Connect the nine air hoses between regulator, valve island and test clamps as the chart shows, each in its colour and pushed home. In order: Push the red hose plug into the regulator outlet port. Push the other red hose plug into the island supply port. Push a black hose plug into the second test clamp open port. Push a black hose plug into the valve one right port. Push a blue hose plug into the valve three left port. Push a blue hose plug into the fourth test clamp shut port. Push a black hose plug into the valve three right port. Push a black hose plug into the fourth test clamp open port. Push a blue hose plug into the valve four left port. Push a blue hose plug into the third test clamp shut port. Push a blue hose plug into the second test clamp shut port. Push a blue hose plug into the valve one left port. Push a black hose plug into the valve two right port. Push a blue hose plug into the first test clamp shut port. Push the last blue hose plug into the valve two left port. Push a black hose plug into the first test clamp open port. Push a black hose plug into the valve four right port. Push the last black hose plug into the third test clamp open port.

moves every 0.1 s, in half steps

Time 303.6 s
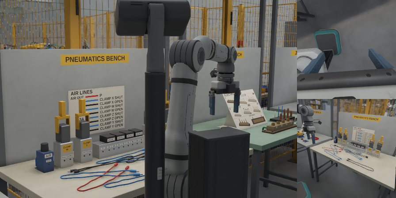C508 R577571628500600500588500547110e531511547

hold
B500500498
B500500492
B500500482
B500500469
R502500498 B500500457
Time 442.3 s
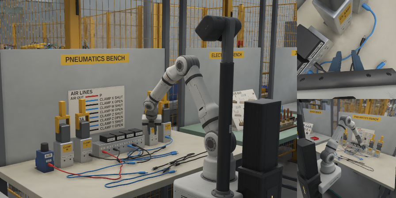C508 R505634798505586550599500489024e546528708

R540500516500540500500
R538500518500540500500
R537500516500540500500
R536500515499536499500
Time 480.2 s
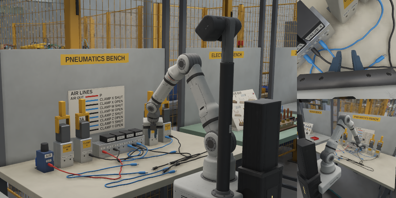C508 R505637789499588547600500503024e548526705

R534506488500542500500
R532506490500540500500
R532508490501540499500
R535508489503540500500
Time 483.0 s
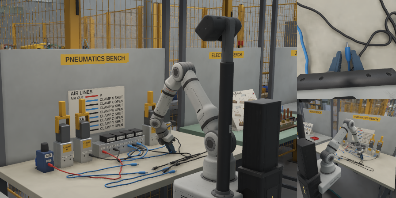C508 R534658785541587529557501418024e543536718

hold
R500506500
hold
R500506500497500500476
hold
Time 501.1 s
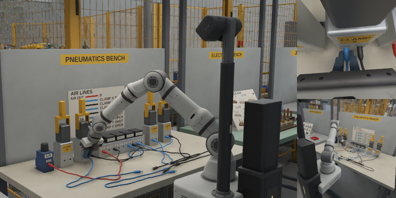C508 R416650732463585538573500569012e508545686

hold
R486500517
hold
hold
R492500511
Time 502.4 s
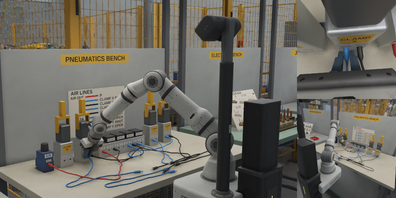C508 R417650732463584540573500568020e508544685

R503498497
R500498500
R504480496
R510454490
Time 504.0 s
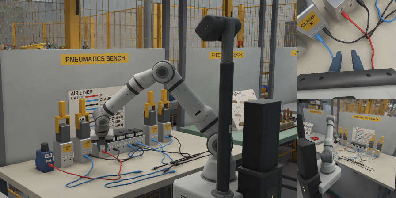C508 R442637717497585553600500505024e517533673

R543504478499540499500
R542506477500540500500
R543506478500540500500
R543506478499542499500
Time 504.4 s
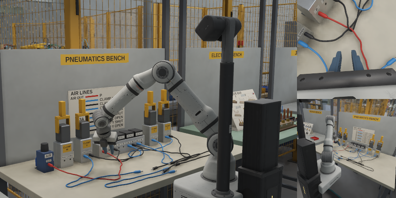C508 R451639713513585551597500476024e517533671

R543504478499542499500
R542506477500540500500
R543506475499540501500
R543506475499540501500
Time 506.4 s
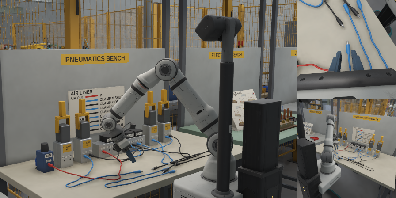C508 R481645696547586517534500406024e520530673

R524546501
R524554501
R517552500
R506542500
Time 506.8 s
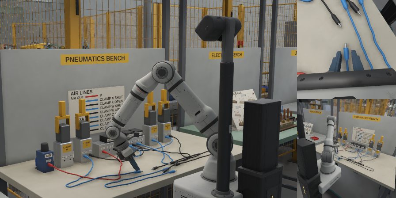C508 R485655697547587516534499406024e517533675

R500528500
R500520500
R500510500
hold
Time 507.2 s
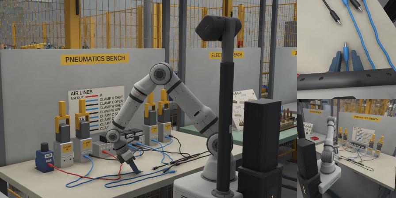C508 R485658697547587517534500406024e515535675

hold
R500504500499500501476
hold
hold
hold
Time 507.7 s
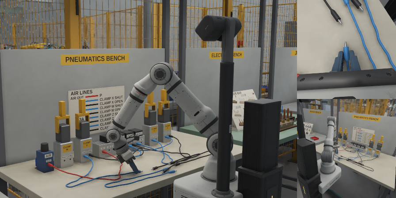C508 R485658697547587516533500406013e515535675

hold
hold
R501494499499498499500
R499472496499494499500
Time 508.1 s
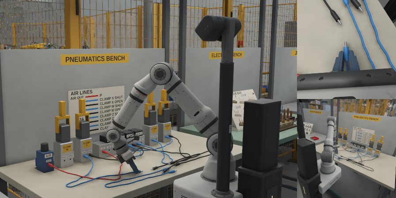C508 R485658697547587517535499406012e515535675

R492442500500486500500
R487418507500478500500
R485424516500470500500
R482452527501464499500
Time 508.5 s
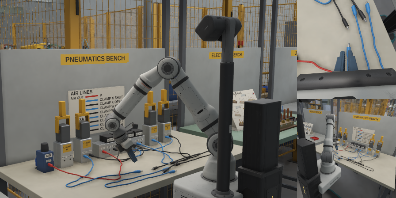C508 R482643699543587525550500414002e523529672

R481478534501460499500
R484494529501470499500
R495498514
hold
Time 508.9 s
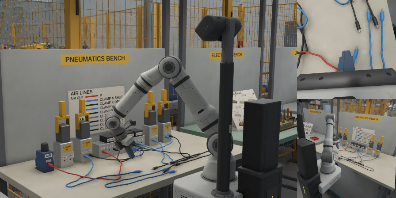C508 R480641703539586532564500423000e524528672

R500500500500500500500
hold
hold
R500500500500500500524
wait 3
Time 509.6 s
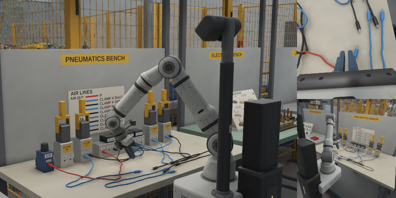C508 R480641703539586532564500423012e524528672

hold
hold
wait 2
R501500499500502500500
R501500493500508500500
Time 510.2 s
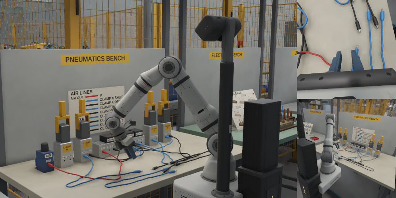C508 R480642703539586532564500423024e524528672

R501502487500518500500
R502504480500526500500
R502504477500530500500
R502504477500530500500
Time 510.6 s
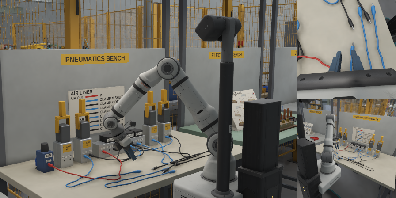C508 R480642700544586525551500414024e522529672

R502504480500526500500
R501502484501520501500
R501500490501512501500
R501500496500506500500
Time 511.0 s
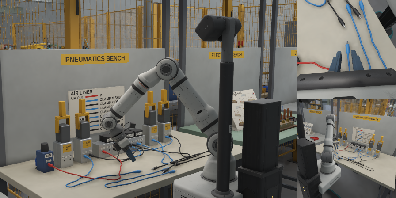C508 R481643696546587519537501407024e521530672

hold
hold
hold
R506514503
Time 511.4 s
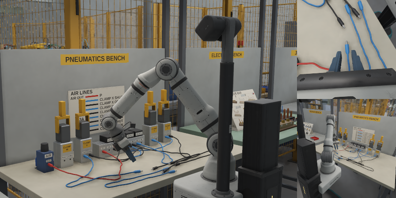C508 R481643696547586518536500407024e521530673

R514530505499500501500
R521548507
R524556507
R516552504
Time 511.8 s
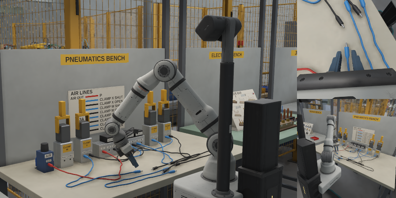C508 R484652698546587518536500407024e518532674

R507542501
R500528500
R500520500
R500510500
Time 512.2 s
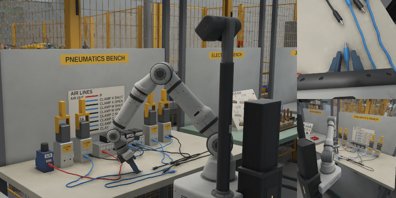C508 R485658698546587518536500407024e515535675

hold
hold
R500506500499498501476
hold
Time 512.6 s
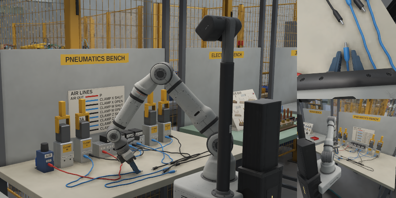C508 R485658698546587518537500407024e515535675

hold
R500506500499500499500
hold
hold
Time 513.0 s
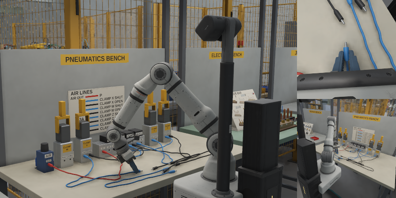C508 R485658698546587519537500407012e515535675

R501494496499498499500
R499474496499494499500
R493444499500486500500
R487420504500478500500
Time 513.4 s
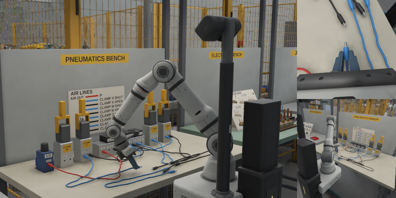C508 R484651698545587521543500410012e518532674

R483422514500470500500
R482448527500464500500
R482476536500462500500
R481492540501462499500
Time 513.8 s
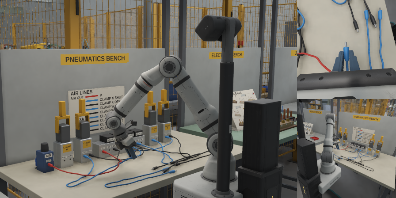C508 R480641704538587532565500424012e525527672

R480498541501460499500
R480500541501460499500
R481500540500460500500
R481500540501460501500
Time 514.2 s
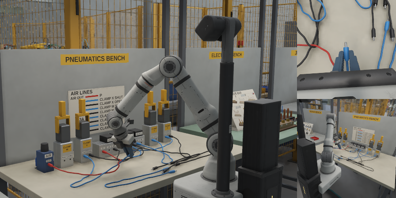C508 R476641712528586542584499445012e525527673

R481498540501462501500
R481498540500462500500
R481500540500460500500
R481500540501460501500
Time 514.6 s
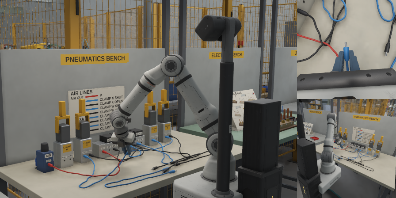C508 R472641721515586548596500471012e527526675

R479498539501460501500
R481498540500462500500
R481500540500462500500
R481500540501460501500
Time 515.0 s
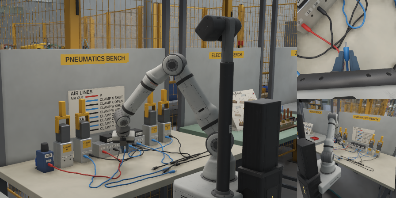C508 R468641729501586551600500499012e529525678

R479498539501460501500
R479498539501460501500
R481500540501462501500
R481500540501462501500
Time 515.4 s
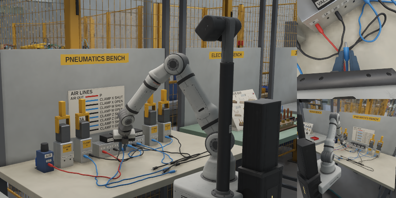C508 R464641738486585550596500527012e532525682

R481498540500460500500
R479498539500460500500
R479502539501462501500
R477510541501464501500
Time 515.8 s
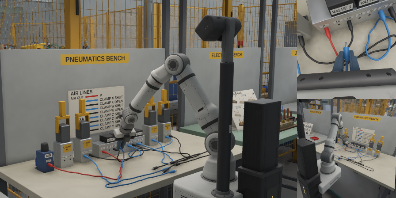C508 R459642746472585545585500553012e533525687

R472522543501466501500
R467538543500472500500
R467540537500480500500
R471530530500488500500
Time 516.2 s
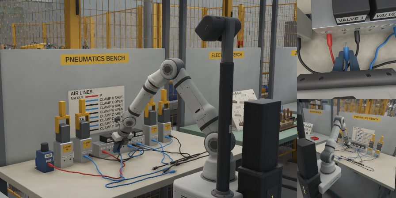C508 R453649754465585539574500567012e528531695

R481514523
hold
R497500503
hold
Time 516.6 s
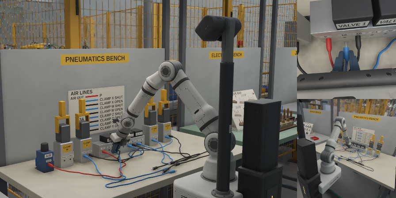C508 R451650756464585538573500568012e526534697

hold
R492498509500498500500
R483498517499498499500
R481500520
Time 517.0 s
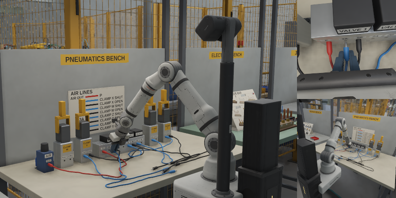C508 R449650758465586537573500569012e525535698

R483500517
R492498511
hold
hold
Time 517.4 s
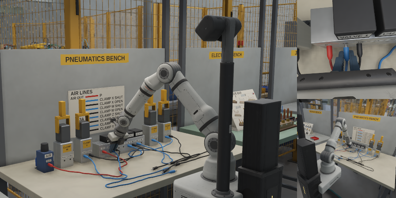C508 R447650759465586537573500569012e524536699

hold
R493498510
R488498516
R483498520
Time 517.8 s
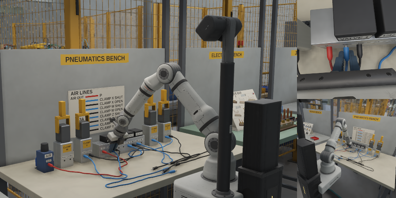C508 R447650760466586537573500569012e524537700

R481498523
hold
R488498516
hold
hold
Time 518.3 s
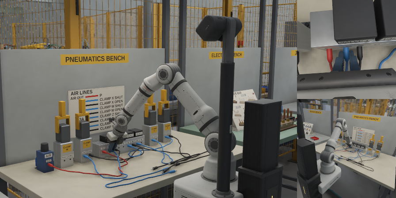C508 R446650761466587536573500569012e523538701

R492498511
R496498507
R500498503
R504498499
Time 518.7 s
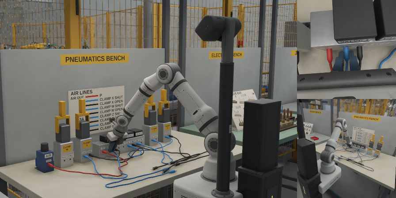C508 R446650761465586537573500569012e523537700

hold
hold
R504498499500500500512
hold
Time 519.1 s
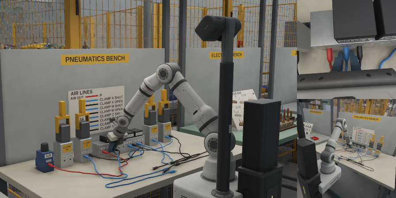C508 R446650761464586537572500569020e524537700

hold
hold
R501496499
R504480496
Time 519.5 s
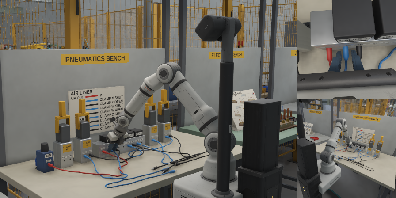C508 R447649760464586537573500569024e524536700

R510458490
R518434481500496500500
R528422474500490500500
R539444468501480499500
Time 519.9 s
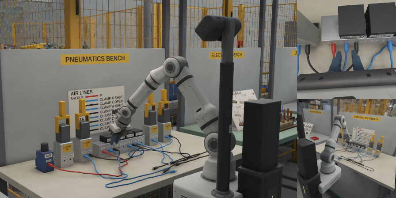C508 R451636756462586536569500572024e531529695

R546476464500470500500
R547498465499464499500
R546502467499464499500
R546506467499464499500
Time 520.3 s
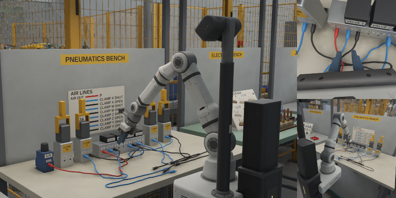C508 R461635749455586525549500587024e541523692

R547506465500464500500
R549506464500462500500
R550506462500460500500
R550506462500460500500
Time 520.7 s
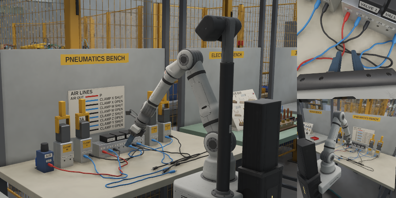C508 R471637741450586512524500597024e548520690

R550506462499460499500
R549506461500460497500
R550508462501460499500
R550508462500460500500
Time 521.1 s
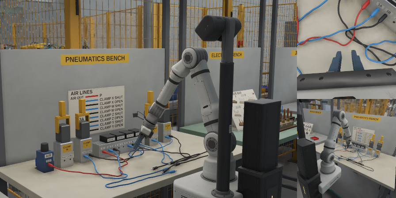C508 R482638733449586498496499600024e553518690

R552506461499462499500
R552506461499462499500
R550506462499460499500
R552506464500460500500
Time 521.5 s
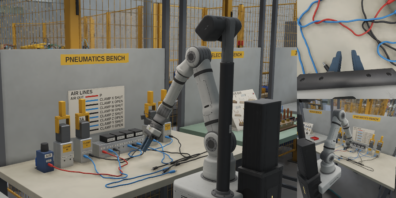C508 R492639726452586484468500595024e557517689

R552506464500462500500
R552506461499462499500
R550506462499460499500
R552506464499460499500
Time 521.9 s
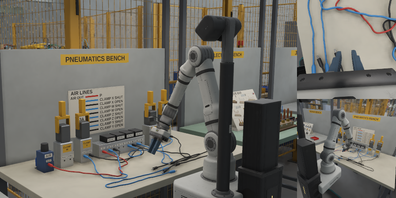C508 R503641718458586471443500582024e560516689

R553506462500462500500
R553506462500462500500
R552506461500460500500
R547506465500462497500
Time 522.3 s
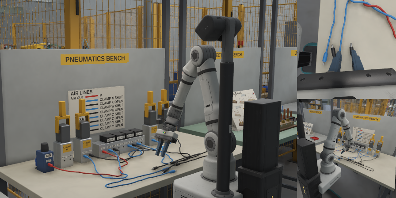C508 R514642710468586461422499563024e562515688

R545506468500466497500
R536504474500474500500
R527502481500480500500
R515500490500488500500
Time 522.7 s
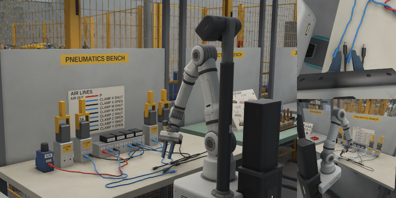C508 R521643705476587456412500548024e563515687

R506500497
hold
hold
R499500501
R489504509500506500500
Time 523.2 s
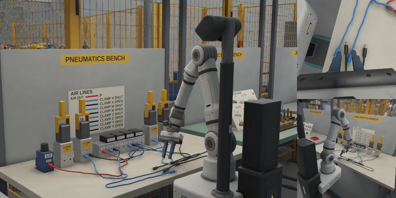C508 R521643705476587456412500548024e563515687

R476508519500514500500
R462512530500522500500
R453518538500528500500
R452536529500524500500
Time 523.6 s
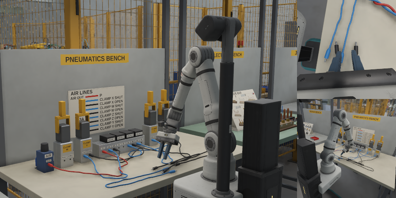C508 R514645711470587460420500560024e560517692

R462552513500518500500
R479554505
R493546502
R500534500
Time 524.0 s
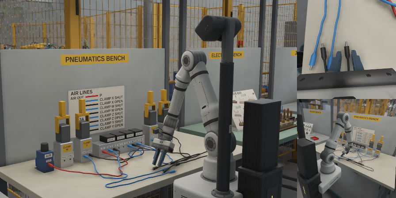C508 R509656713467587462425500566024e553522700

R501524499
hold
hold
R500504500501500499476
